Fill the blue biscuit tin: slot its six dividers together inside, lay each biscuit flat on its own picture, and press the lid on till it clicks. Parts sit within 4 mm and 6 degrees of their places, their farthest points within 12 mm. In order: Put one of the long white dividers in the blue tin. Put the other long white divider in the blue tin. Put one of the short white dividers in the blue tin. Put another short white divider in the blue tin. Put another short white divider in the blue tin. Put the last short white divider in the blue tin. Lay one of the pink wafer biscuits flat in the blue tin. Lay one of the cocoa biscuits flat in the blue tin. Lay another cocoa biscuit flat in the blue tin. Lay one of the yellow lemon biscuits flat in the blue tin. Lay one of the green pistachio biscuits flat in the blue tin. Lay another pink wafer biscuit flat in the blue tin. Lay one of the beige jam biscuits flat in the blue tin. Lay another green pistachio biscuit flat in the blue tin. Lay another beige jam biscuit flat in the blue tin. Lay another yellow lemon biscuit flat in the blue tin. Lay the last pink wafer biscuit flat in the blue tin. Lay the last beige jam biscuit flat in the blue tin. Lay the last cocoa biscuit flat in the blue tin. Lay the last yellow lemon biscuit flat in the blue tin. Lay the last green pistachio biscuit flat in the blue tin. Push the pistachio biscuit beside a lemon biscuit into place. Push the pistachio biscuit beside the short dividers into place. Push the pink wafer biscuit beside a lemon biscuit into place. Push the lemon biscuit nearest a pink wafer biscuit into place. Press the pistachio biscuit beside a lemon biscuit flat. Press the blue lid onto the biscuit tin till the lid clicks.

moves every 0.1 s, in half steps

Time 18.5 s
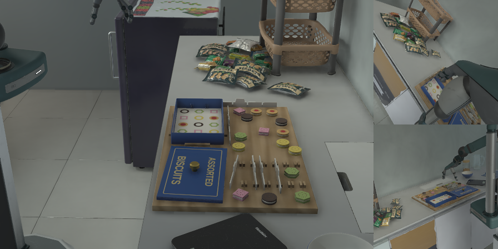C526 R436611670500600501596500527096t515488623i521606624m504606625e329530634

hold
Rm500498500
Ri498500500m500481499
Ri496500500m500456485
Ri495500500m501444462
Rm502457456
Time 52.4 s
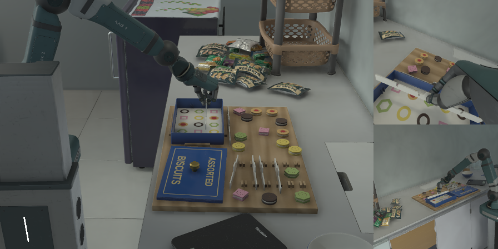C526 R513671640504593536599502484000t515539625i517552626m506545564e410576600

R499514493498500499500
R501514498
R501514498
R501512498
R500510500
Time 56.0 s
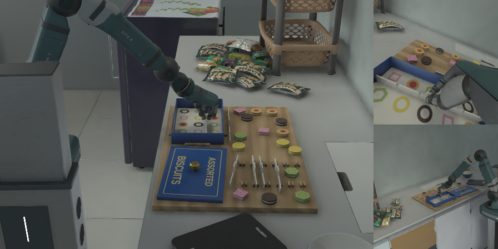C526 R513683639505593536599501484000t515537625i516553626m506545564e417578602

Rt500489500i498513500m500498503
Rt500494500i499510500m500499503
Ri499506500m500500503
Rt500501500m500498504
Rm500498504
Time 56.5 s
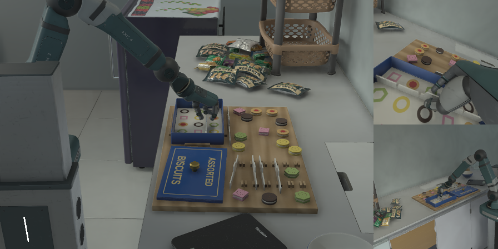C526 R513683639505593536599501484010t515529625i515564626m506544568e417578602

Rm500499504
R500498500
R500496500
R500488500m500501502
R500478500
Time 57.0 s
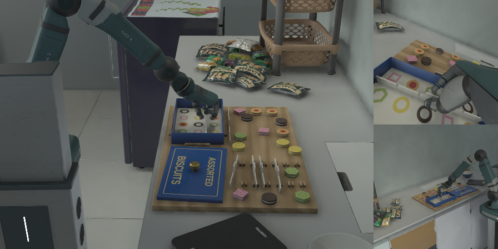C526 R513683638505593536599501484008t515530625i515564626m506542572e416578601

R500454500
R500438500m500501501
R497452501
hold
hold
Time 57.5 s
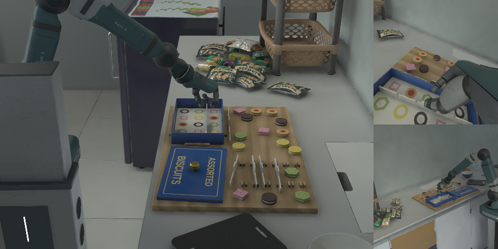C526 R513672639505593536599501484008t515530625i515564626m507544574e410576600

R502500501
R504500500t500503499i500498499
R524502497496498503500t500507498i501494498m500500499
R548504493493498505500t500502500i500499500m500500501
R574504491489496508500t500503499i500497499m500500499
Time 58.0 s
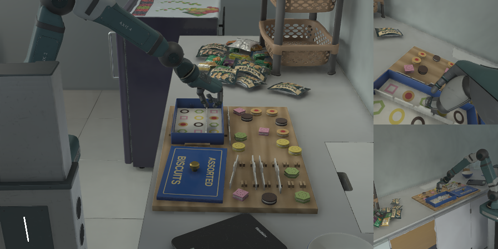C526 R517673638503594534599503485002t515535624i516560624m507544574e415578601

R584508489488494510500t500504499i500496499m500500497
R570514491490494506500i501495499
R544520493494496504500m500500497
R518514496t500502500m500500497
R506504496t500495502i499505502m500500502
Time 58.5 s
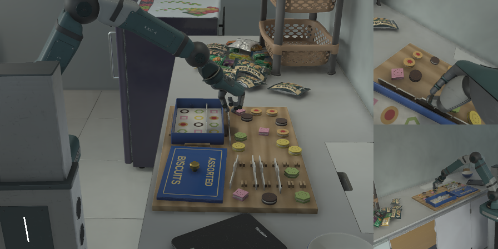C526 R532676636496596527599507488000t515538623i516556624m507544570e428584603

R501500498m500500502
Rt500495501i499504501
Rm500500502
R498508499
R497516501m499500502
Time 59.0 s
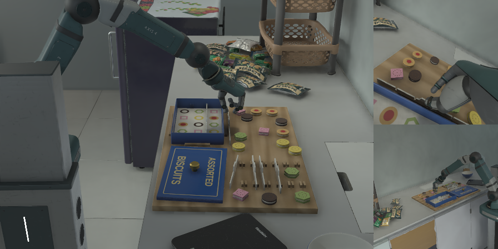C526 R532677636497596527599507488004t515533624i515561625m507543573e428584603

R497522501502502501500
R498522499
R500520500
R500518500
R502516501
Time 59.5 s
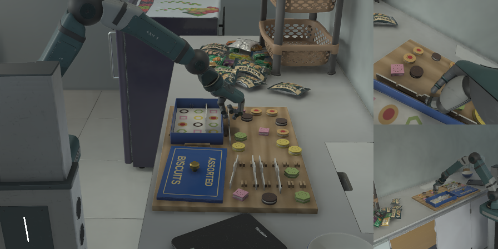C526 R531682636497596527599507487003t516534624i515561625m506544574e430585603

R503512499
R503508499t499497501
hold
hold
Rt499503500i500495500
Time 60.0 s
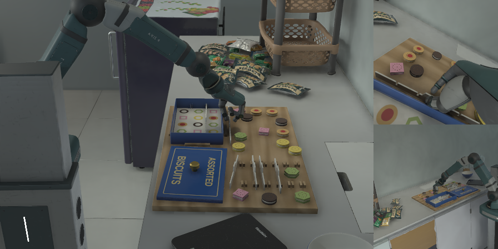C526 R532683636496596527599507487003t516534624i515561625m506544574e432586604

Rt499504500
R498500499t500505500i501495500
Rt500505500i501495500
Rt500504500i500495500
Rt500505500i500495500
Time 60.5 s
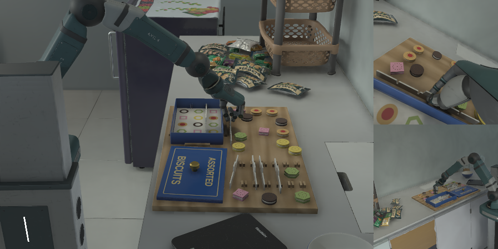C526 R532684636497596527599507487000t515539625i516555626m506544574e431586604

Rt501503499i501496498
Rt501506497i501493497m501500497
Ri501494497
Rt500509498i501492498m500500497
R500498500m500500497
